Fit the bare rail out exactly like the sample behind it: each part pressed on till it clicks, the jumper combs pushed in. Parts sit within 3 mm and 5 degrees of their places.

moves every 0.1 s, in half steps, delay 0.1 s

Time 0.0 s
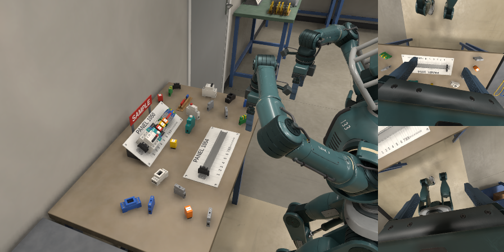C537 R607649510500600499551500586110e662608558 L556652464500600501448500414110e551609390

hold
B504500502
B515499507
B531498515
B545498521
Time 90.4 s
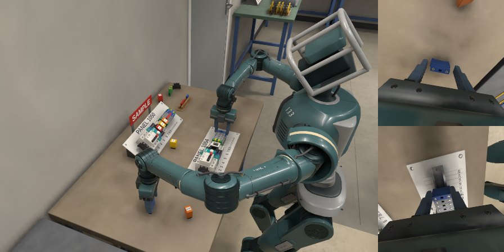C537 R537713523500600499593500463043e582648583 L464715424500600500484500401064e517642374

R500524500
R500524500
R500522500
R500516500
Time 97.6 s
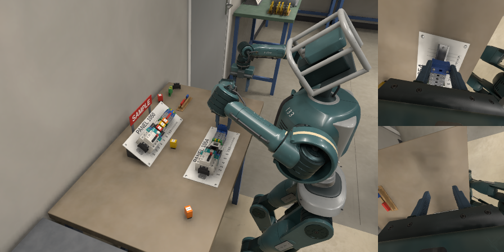C537 R564690585500600500593500463055e637647596 L538708528500600500592500462043e525627458

L499518496
L500516500
L500516500
L500516500
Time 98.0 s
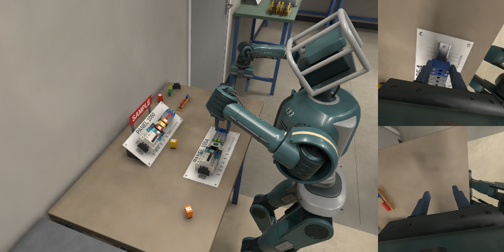C537 R564690585500600500593500463055e637647596 L537712526500600500592500462043e524629458

L500516500
L500522500
L500524500
L500520500
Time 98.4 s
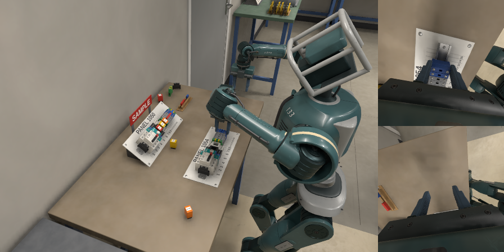C537 R564690584500600500593500463055e637647596 L537714526500600500592500462043e524630458

L500514500
L500506500
L499500502
L499496502
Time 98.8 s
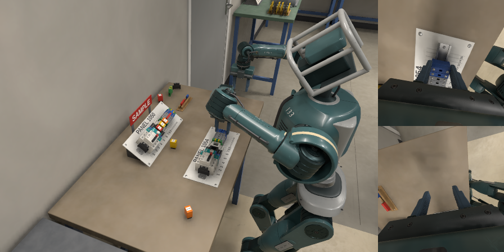C537 R564690585500600500593500463055e637647596 L537714526500600500592500462043e524630458

hold
hold
L500500500
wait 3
L500500500500500500512
hold
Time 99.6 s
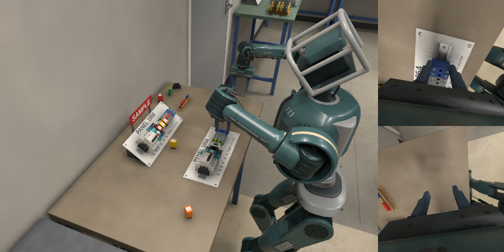C537 R564690585500600500593500463055e637647596 L537714526501600500592500462043e524630458

hold
hold
L500492500
L500474500
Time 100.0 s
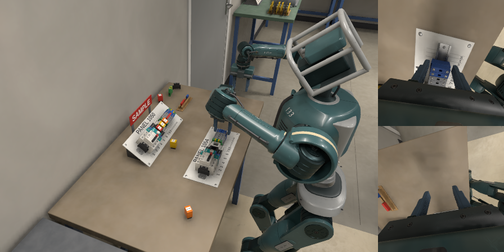C537 R564690585500600500593500463055e637647596 L538714526501600500592500462055e524630458

L499450497
L498426495
L498416493
L500420494
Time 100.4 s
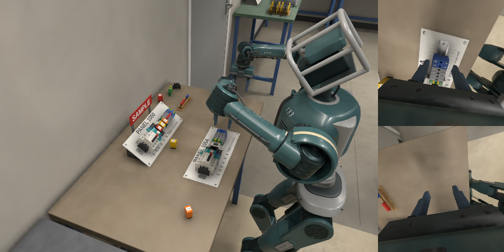C537 R564690585500600500593500463055e637647596 L537701526500600501592500462055e524625455

L499438496
L499464497
L499486497
hold
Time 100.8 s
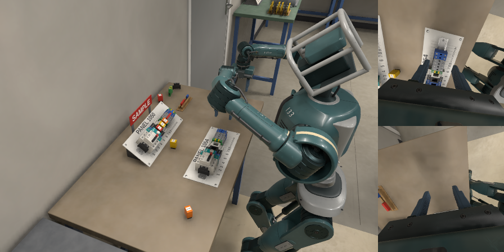C537 R564690585500600500593500463055e637647596 L537691525500600500592500462055e524619452

hold
hold
B500498503
B501493511
B502487520
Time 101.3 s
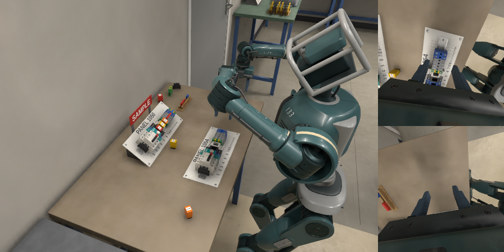C537 R564690585500600500593500463055e637647596 L537690524500600500593500462055e524619452

B503481529
B504476537
B505472544
B506468550
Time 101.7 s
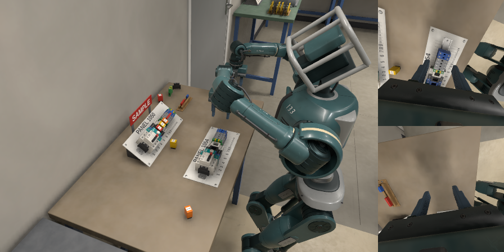C537 R554690588500600500596500472055e628647605 L533690525500600500596500471055e527619452

B506466554
B507464557
B507463558
B507463558
